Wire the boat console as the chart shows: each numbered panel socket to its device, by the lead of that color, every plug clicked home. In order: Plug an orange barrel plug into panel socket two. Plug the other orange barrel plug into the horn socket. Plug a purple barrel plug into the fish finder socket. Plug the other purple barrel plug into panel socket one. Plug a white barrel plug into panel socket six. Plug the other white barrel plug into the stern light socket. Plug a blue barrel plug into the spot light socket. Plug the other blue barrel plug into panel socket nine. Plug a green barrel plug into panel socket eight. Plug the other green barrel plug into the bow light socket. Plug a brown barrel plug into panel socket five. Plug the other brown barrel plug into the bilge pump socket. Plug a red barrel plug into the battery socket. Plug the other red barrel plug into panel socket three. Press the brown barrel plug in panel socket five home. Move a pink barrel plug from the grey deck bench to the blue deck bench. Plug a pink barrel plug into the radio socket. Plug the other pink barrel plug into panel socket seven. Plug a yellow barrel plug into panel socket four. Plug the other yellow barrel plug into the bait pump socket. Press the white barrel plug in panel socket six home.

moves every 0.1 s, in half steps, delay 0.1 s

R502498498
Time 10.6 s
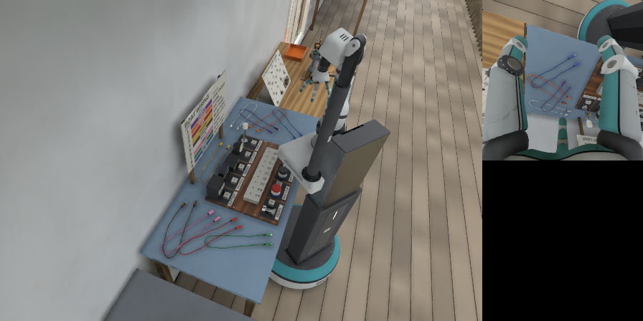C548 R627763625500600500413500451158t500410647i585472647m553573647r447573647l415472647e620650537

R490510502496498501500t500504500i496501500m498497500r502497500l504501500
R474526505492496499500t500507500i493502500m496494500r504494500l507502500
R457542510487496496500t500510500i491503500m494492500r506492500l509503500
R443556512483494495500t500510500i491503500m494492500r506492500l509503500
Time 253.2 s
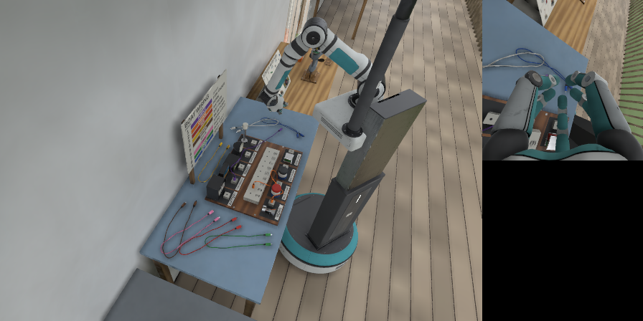C548 R573780612541570559570517431027t500478647i520493647m513517647r487518647l479494647e587643562

R519490525505528507500
hold
hold
hold
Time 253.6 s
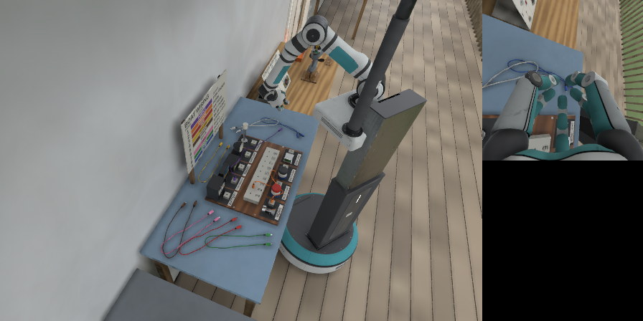C548 R576779616548570553556522420027t500478647i520493647m513517647r487518647l479494647e589644567

hold
hold
R504500499
R504508499e498512500
R502518500e498522500
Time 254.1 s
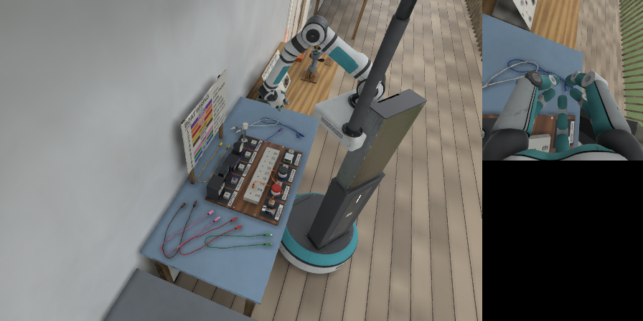C548 R576779616548569553556522420027t500478647i520493647m513517647r487518647l479494647e588644567

R502528500e500532498
R502536500e500540498
R504544499e498546500
R504548499e494550501
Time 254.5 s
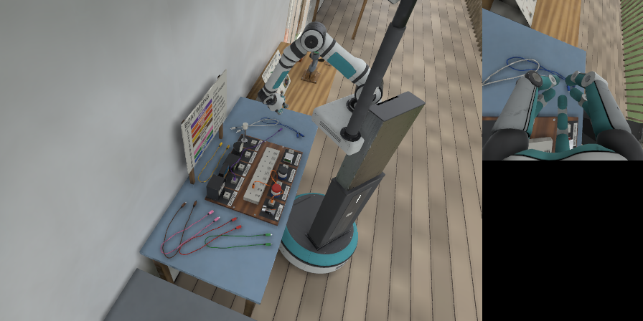C548 R576788616548569553557522420027t500478647i520493647m513517647r487518647l479494647e588653567

R502544500e496546501
R502540498e498544498
R504540497e498544498
R504538499e500542500
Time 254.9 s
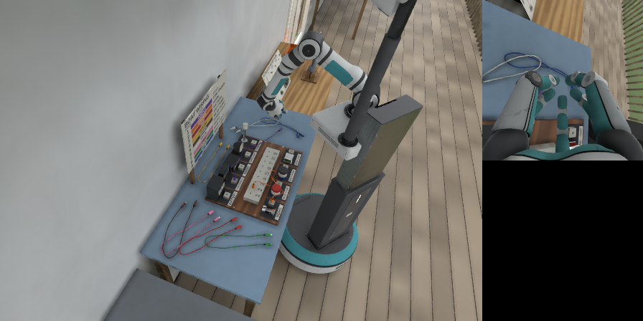C548 R576797616548569553557522420027t500478647i520493647m513517647r487518647l479494647e588661567

R502538500e500542500
R502540500e500542500
R504540499e498544500
R504538499e500542500
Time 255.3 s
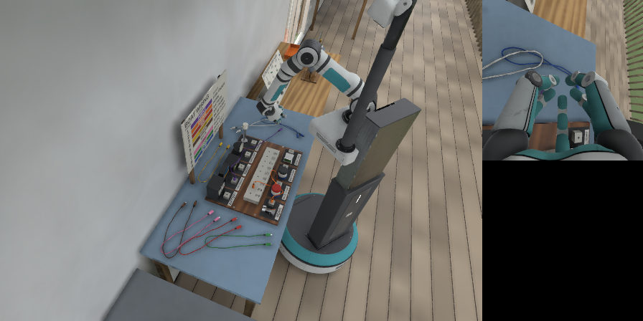C548 R576806616548569553557522420027t500478647i520493647m513517647r487518647l479494647e588670567

R504540499e498544500
R502538500e498542500
R502534500e500538498
R502536498e500540498
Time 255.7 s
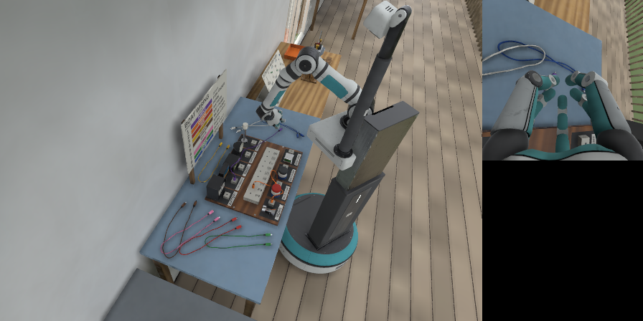C548 R576815616548569553557522420027t500478647i520493647m513517647r487518647l479494647e588679568

R504540497e498542498
R502538500e498540500
R502534500e500538500
R502536500e500540500
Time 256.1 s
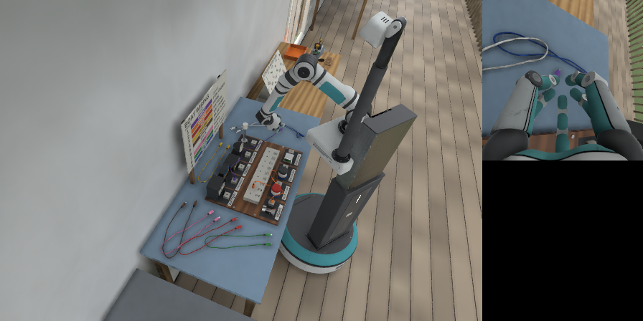C548 R576824616548569553557522420027t500478647i520493647m513517647r487518647l479494647e588687567

R504538499e500542500
R504534499e502540500
R502526500e506532497
R502516500e504522497
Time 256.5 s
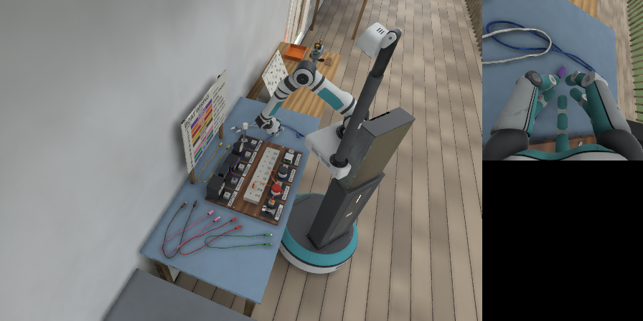C548 R576832616548569553557522420027t500478647i520493647m513517647r487518647l479494647e588696567

R502506500
hold
hold
hold
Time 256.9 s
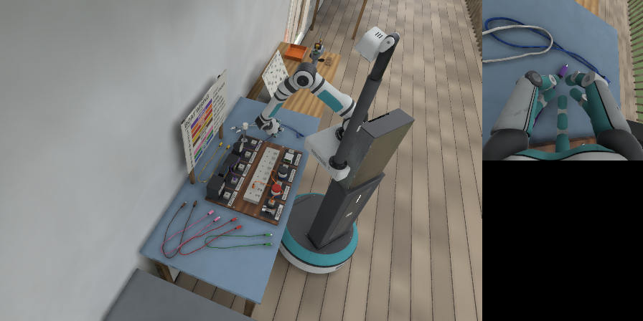C548 R576834616548569553557522420027t500478647i520493647m513517647r487518647l479494647e589699567

hold
R513504514500508502500
R524508530500514502500
R529514535500510500500
R526520532
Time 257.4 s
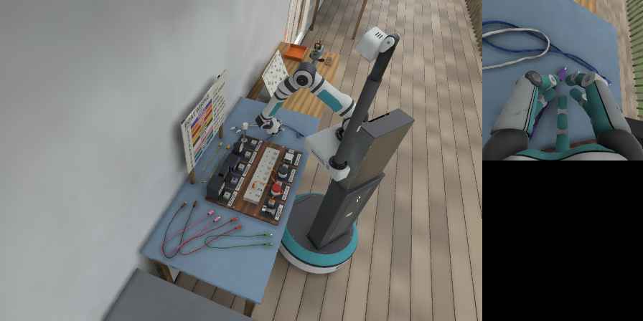C548 R579835621551570550551522417027t500478647i520493647m513517647r487518647l479494647e589701572

R518522519
R510518508t500502500i498501500m499498500r502498500l502500500
R504512501t500506500i495502500m497495500r504495500l505501500
R504508499t500507500i492503500l506502500
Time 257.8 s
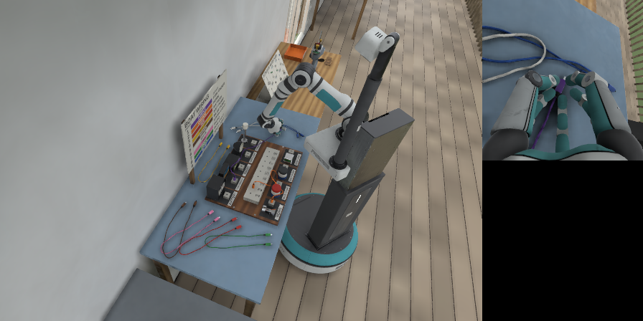C548 R582840624552570550551522417025t500479647i520493647m512516647r488517647l480494647e588704575

R502504500i495502500m496495500r503495500l505502500
Rt500506500i494502500m496495500r500499500l500501500
R502500500t500502499i497501498m497497498r502496498l503502498
R502500498t500504497i493502495m496495495r504493495l507503495
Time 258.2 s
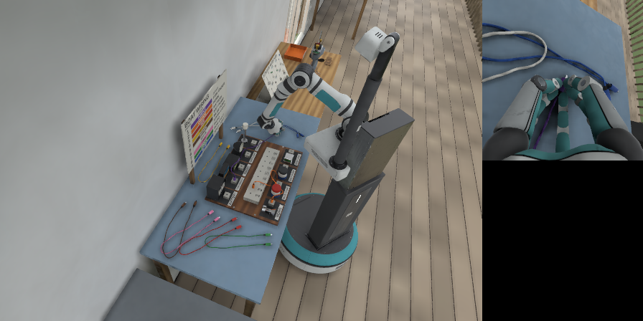C548 R582841624552570550551522417012t500487647i513496647m508511647r492513647l485494647e588704575

hold
R500498498t500504498i494502497m497495497r504492496l508504497
Rt500503499i496501499m498497499r502494498l505504498
R502498498t500503499i495502498m497496498r503493497l506504497
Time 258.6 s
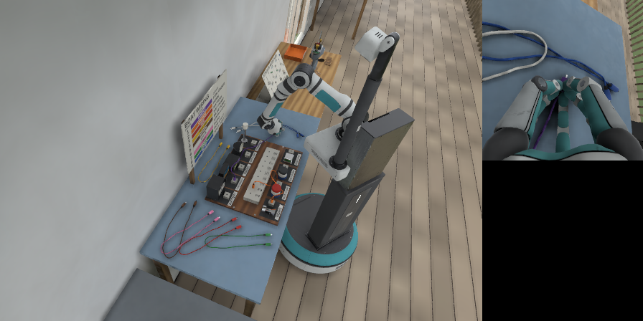C548 R582841624551570550551522417007t500489645i510497645m506509644r494512645l488494645e588704575

hold
Rt500504498i494502497m497495497r503492496l507504496
hold
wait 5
R500494500
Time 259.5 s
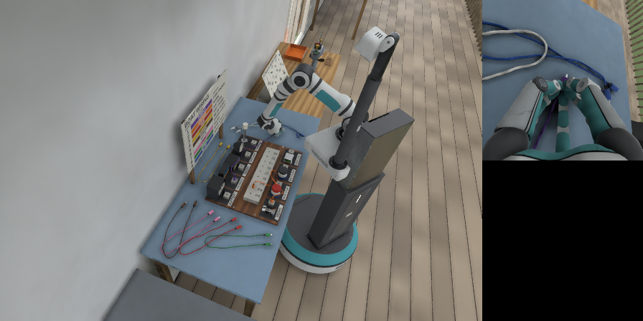C548 R581841624551570550551522417007t500489645i510497645m506508645r494511646l488494646e588704575

R500490500
R502486500
R504482497499498504500
R507476493493480518500
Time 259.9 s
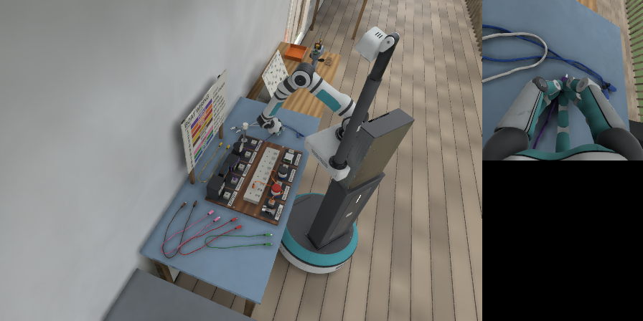C548 R581838624550570550551522417007t500489645i510497645m506508645r494511646l488494646e589702574

R510470486485460531500
R511468484477456541500
R509470484471460544500
R504476489467468545500
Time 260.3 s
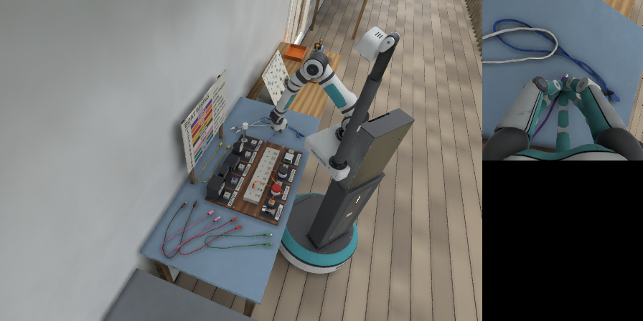C548 R582833621518585549566527430007t500489645i510497645m506508645r494511646l488494646e600687572

R501482492465474541500
R499486494467480532500
R499492496474484523500
R496494499479486518500
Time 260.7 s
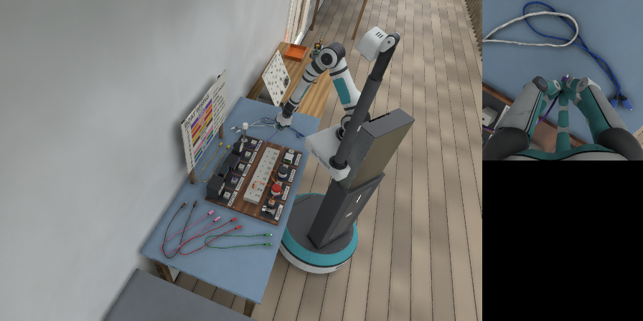C548 R580830619484595525571529436007t500489645i510497645m506508645r494511646l488494646e619676577

R496494501481488516500
R496494501479488516500
R496496499470482516500
R494500499466476514500
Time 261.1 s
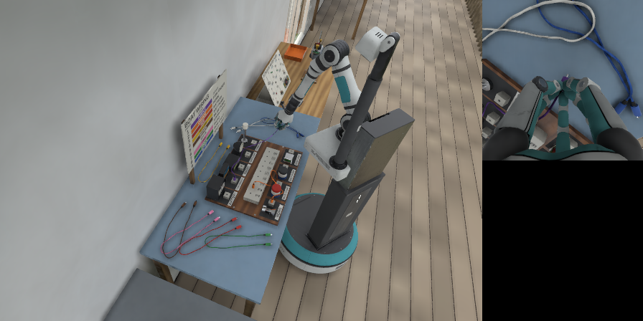C548 R578829618471596506575526439007t500489645i510497645m506508645r494511646l488494646e623676583

R490502502464470513500
R485502505459460510500t500503498i495502497m497496497r503493496l506504497
R481504506460452501500
R479508506464446492500
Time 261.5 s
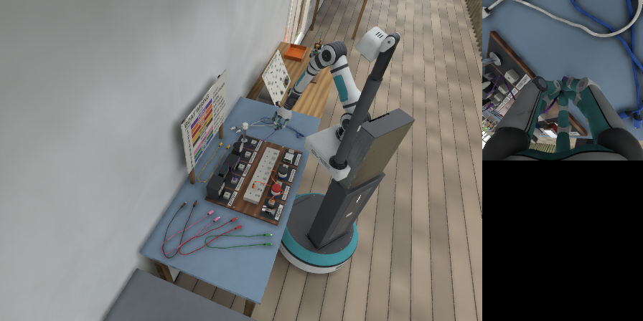C548 R575830617468591474587517454007t500489645i510497645m506508645r494511646l488494646e624682592

R476510504469444487500
R474510501476444480500
R471510499481442473500
R471510497486444468500
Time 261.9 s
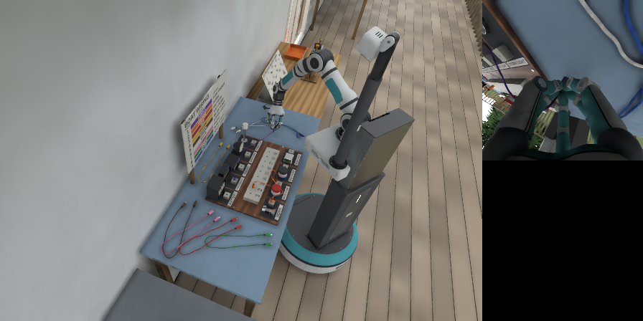C548 R570832618498585447600498493007t500489645i510497645m506509645r494511646l488494646e614697600

R477510496493454471500
R489504496497476484500
hold
hold
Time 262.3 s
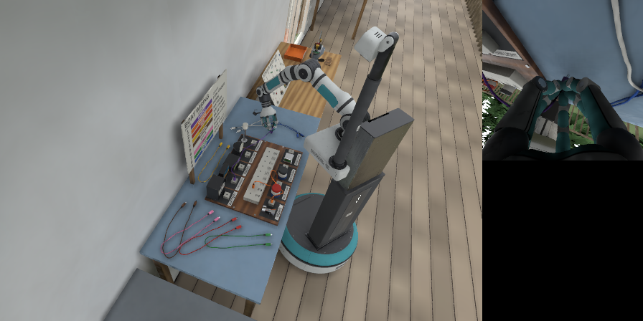C548 R567834617527580446596481520007t500489645i510497645m506509645r494511646l488494646e602712599

hold
hold
R500510502496500499500
R499520506493500497500m497496498
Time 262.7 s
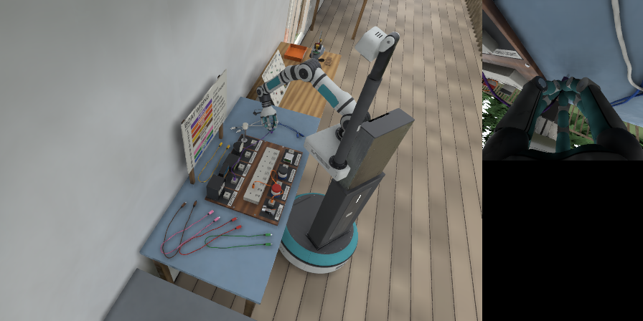C548 R567834617526580446596482520007t500489645i510497645m506509645r494511646l488494646e602711599

R496518513500500500500t500503499r502494497l505504497
R497510515511500506500i496501498m498497498
R498504513525500512500
R499500508533500516500
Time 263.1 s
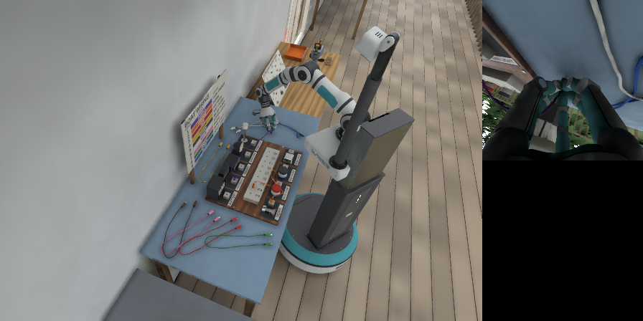C548 R566836620524584451597483519008t500489645i510497645m505509645r491513647l485495647e601712600

R500500502540500519500t500502499
R505498495542500521500
R508496488540500521500
R510496486540500519500i496501498
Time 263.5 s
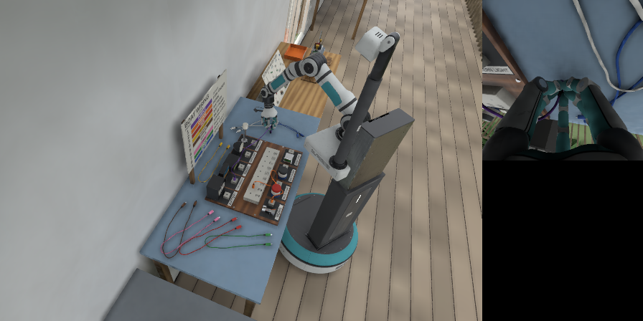C548 R565836621512596474598491515007t500489645i510497645m506509645r493512646l487493646e605700594

R510498486542500519500
R510498486540500519500
R508500488533500516500l505505497
R506500491529500513500
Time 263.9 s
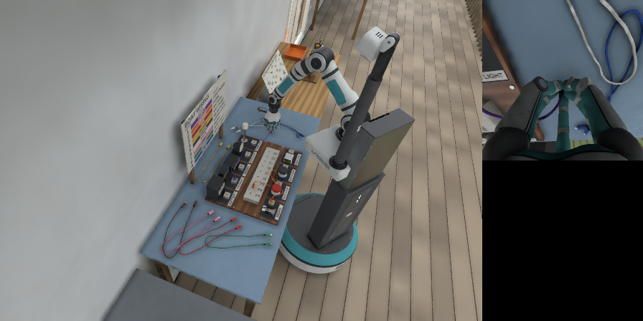C548 R566835619499600502599501514007t500489645i510497645m506509645r494512646l488493646e609687584

R507500493526500511500
R506502491511500506500
R504504491489500496500
R503504495482500493500
